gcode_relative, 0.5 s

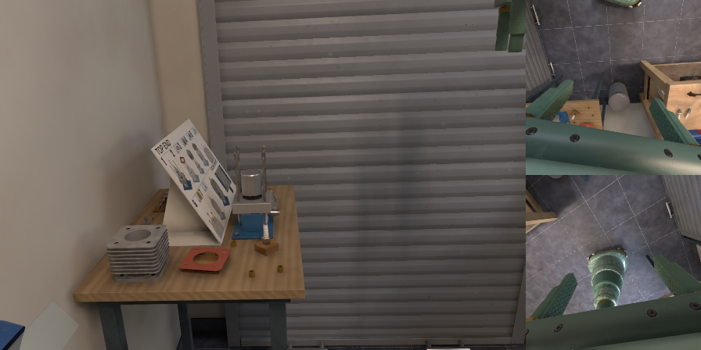R 520 -170 468, 0 0 -100, 1 -100 0, 110. L 546 75 500, 0 0 -100, -1 100 0, 110. Base. Camera 692 749 485, 33 -89 -31, -94 -34 -4

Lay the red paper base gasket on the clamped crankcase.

M100 (base) 37.0 -6.6 -0.7
